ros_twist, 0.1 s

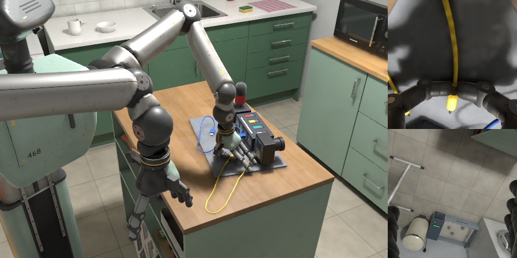R 484 36 281, 0 0 -100, 0 100 0, 126, tips 0 -75 145, 23 74 147, 0 74 147, -23 74 147. L 284 597 9, 2 22 -98, -99 -9 -4, 1, tips 0 12 128, 23 -99 132, 0 -6 129, -23 -92 138. Base. Camera 946 -376 900, -55 63 -54, 76 65 0

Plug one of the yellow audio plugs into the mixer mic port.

right_twist: {linear: {x: 0.000, y: 0.000, z: 0.000}, angular: {x: 0.00, y: 0.00, z: 0.00}}
right_gripper: {position: 0.126}
right_thumb: {thumb_x: 0.000, thumb_y: 0.000, thumb_z: 0.000}
right_index: {index_x: 0.000, index_y: 0.000, index_z: 0.000}
right_middle: {middle_x: 0.000, middle_y: 0.000, middle_z: 0.000}
right_ring: {ring_x: 0.000, ring_y: 0.000, ring_z: 0.000}
left_twist: {linear: {x: 0.004, y: 0.001, z: 0.005}, angular: {x: 0.00, y: 0.00, z: 0.00}}
left_gripper: {position: 0.000}
left_thumb: {thumb_x: 0.000, thumb_y: -0.014, thumb_z: -0.004}
left_index: {index_x: 0.000, index_y: 0.000, index_z: 0.000}
left_middle: {middle_x: 0.000, middle_y: 0.018, middle_z: -0.009}
left_ring: {ring_x: 0.000, ring_y: 0.012, ring_z: 0.007}
cmd_vel: {linear: {x: 0.000, y: 0.000}, angular: {z: 0.00}}
